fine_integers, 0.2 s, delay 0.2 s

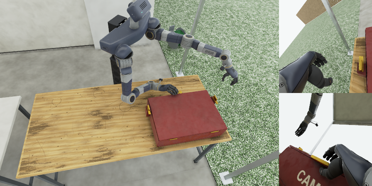R 468 -25 134, 95 -5 -31, 31 -2 95, 34, tips 15 22 124, 22 71 126, 4 71 126, -13 71 122, -27 74 109. L 796 201 264, 1 0 -100, -100 6 -1, 52, tips 15 -14 124, 21 -80 125, 4 -81 126, -12 -80 122, -28 -83 109. Base. Camera 624 -935 1262, -29 53 -80, 85 52 3
46761,-2528,13443,14693,13902,10115,3397,1521,2235,12445,2152,7140,12567,418,7124,12558,-1279,7132,12157,-2746,7380,10919,79594,20066,26394,-21516,22827,-108,5166,1500,-1358,12445,2094,-7998,12517,392,-8050,12551,-1236,-8048,12179,-2776,-8285,10918,0,0,0

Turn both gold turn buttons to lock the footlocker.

44177,-2378,13436,14689,13897,10115,3791,1522,2029,12444,2052,7340,12567,418,7342,12558,-1279,7350,12157,-2744,7567,10919,79590,20078,26389,-21515,22826,-102,5195,1489,-1349,12444,2091,-8016,12518,395,-8056,12547,-1234,-8065,12181,-2771,-8303,10915,-8,13,1
